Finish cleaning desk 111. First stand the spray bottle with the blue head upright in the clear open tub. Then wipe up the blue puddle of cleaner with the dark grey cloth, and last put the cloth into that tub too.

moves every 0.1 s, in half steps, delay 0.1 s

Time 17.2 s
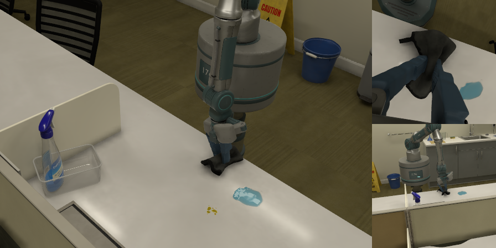C537 R543754538517598501572488432015e536598559

R500476494
R504456474497500503500
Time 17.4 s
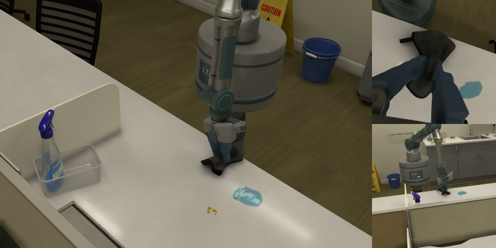C537 R543752537517599500572487431015e536596560

R511444453496500507500
R517452426494500508500
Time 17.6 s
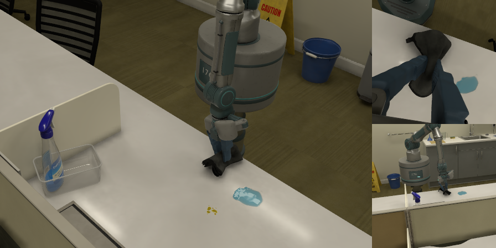C537 R544747533515599498572488432015e539592562

R522474408492500509500
R521504399494500508500
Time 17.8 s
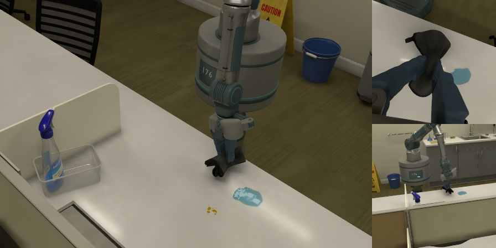C537 R546744523513599496572488432015e543592561

R519524406494502506500
R514540431495502504500
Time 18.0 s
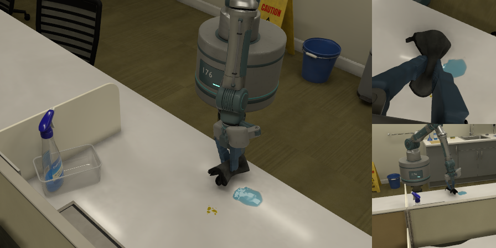C537 R548746513510599495572489432015e546596558

R510542457
R505536482
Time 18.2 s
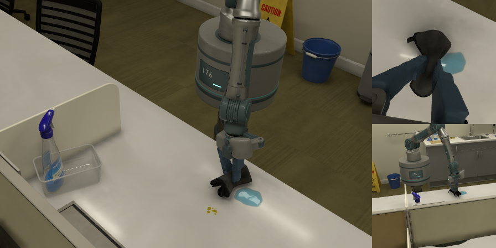C537 R549751508509599494572489432015e547602555

R503524495
R500512500
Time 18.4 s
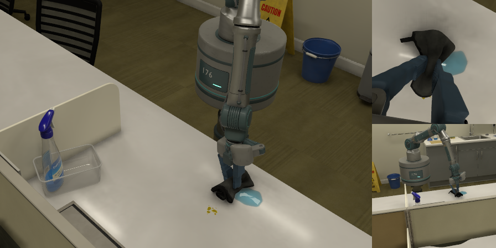C537 R550753507509599493572489432015e547603555

hold
hold
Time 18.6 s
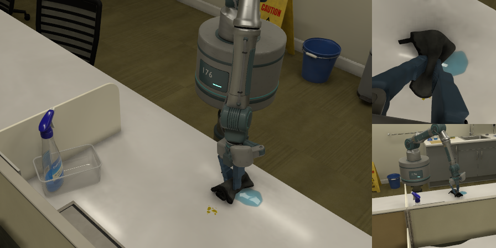C537 R550754507509599493572488432015e547605554

hold
hold
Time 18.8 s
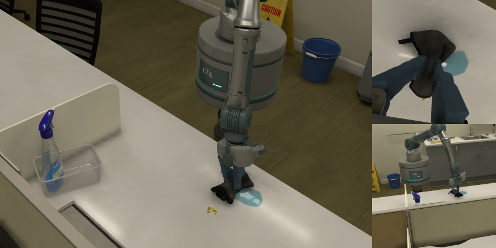C537 R550754507509599493572488432015e547605554

R501502502
R507502496
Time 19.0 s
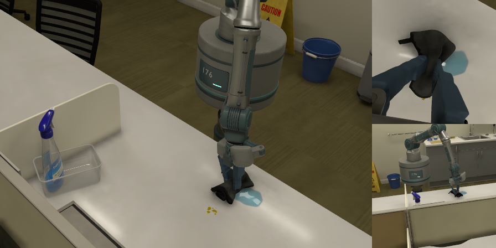C537 R550754507509599493572488432015e547605554

R515502489
R525502480
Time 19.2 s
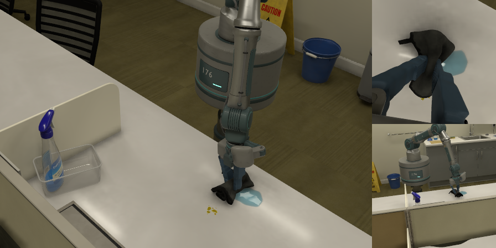C537 R551754506509599493572489432015e548605554

R530500476
R532500474
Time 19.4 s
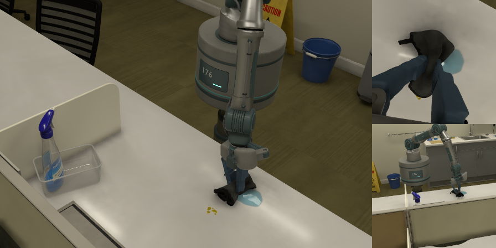C537 R554754503509599493572489432015e550606553

R532502474
R532502474
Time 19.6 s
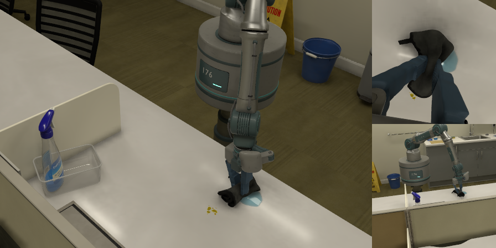C537 R557754500509599493572489432015e552607552

R532500474
R532500474
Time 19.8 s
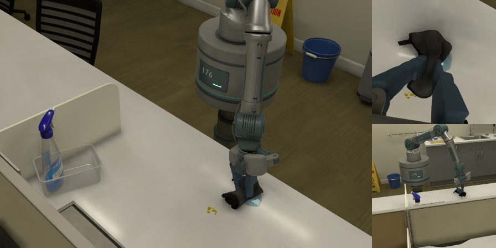C537 R560754497509599493572489432015e554609552

R532500474
R532500474
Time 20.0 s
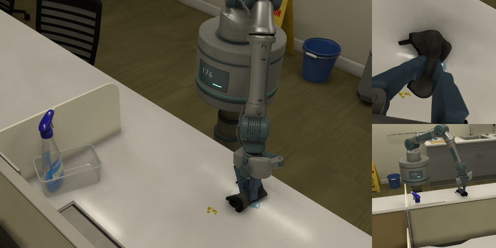C537 R563754494509599493572489432015e556610551

R532500474500500500500
R532500474
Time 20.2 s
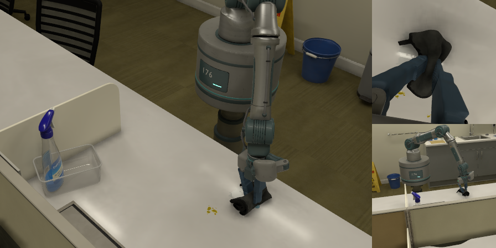C537 R566754491509599494572489432015e558612551

R532500474
R532500475
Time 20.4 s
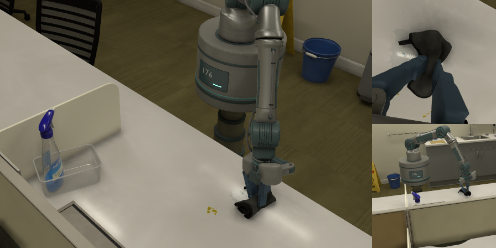C537 R569754489509599494572489432015e560614550

R533500479
R527500494
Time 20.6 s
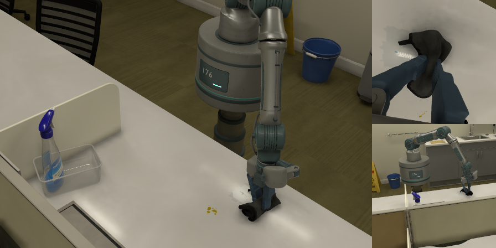C537 R572754486509599494572489432015e562615550

R514500512
R492500530
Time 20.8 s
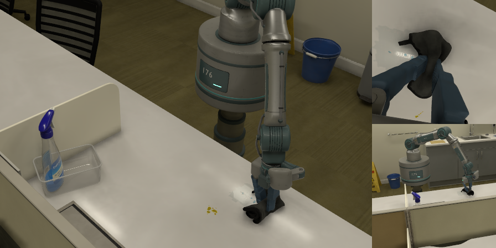C537 R574754486509599493572489432015e563615550

R475500541
R463500545
